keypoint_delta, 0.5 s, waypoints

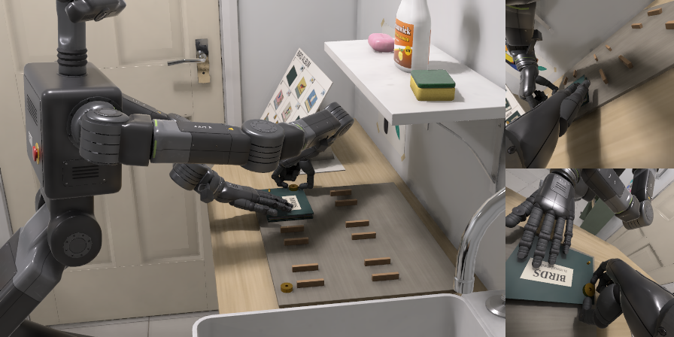R 84 758 1600, 0 100 1, -97 0 25, 16, tips 17 25 106, 17 69 108, 6 44 74, -10 40 66, -21 39 59. L -26 791 1456, 22 98 5, -95 22 -23, 30, tips 56 -104 74, 26 -144 97, 4 -153 102, -18 -145 97, -40 -123 85. Base. Camera 1560, -1 40 92, 100 3 0

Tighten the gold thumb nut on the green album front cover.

R500501500490501495511501503t501507498i502490497m500500499r500500499l500501499 L505509503497497499470508492t500501500i500500500m501526520r500500500l500500500 B500500500
